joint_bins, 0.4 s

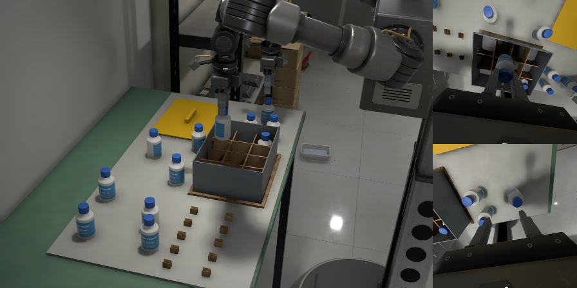R joints 107 17 -118 118 -62 6 7, 434 -133 1012, -4 0 -100, 2 -100 0, 60. L joints 114 26 -116 109 -69 15 -8, 504 200 1082, 0 0 -100, 3 -100 0, 26. Torso joints 825. Base. Camera 140 1561 1824, 23 -82 -52, -96 -28 2

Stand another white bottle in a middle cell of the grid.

120 140 119 131 131 110 117 138 126 137 129 157 130 115 147 40 128 128 128 128
